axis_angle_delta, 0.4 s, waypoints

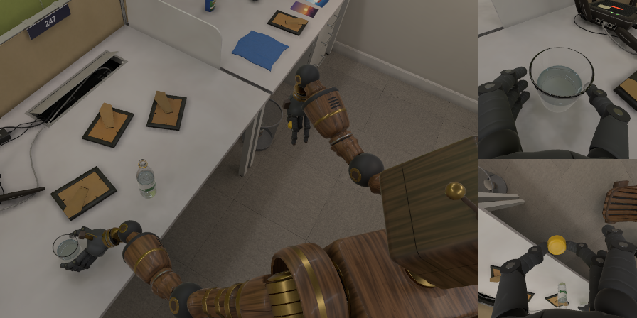R 714 -42 1035, 0 0 -100, -100 -3 0, 24, tips 0 -22 144, 23 77 146, 0 19 146, -23 77 146. L 499 782 801, 11 88 -47, 99 -13 -1, 95, tips 0 56 145, 23 -56 147, 0 -57 147, -23 -55 147. Camera -77 470 2086, 53 -22 -82, -25 -96 9

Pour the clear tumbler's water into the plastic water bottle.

right position: 0.0 -0.2 0.1; rotation: -0.07 -0.13 -0.99 0.6; gripper: 0.9; thumb: 0.0 2.7 -1.2; index: 0.0 0.0 0.0; middle: 0.0 -4.0 -2.2; ring: 0.0 0.0 0.0
left position: 0.3 0.4 -0.5; rotation: -0.49 -0.87 -0.11 0.2; gripper: 9.7; thumb: 0.0 0.3 -0.1; index: 0.0 0.0 0.0; middle: 0.0 0.0 0.0; ring: 0.0 -0.2 0.0
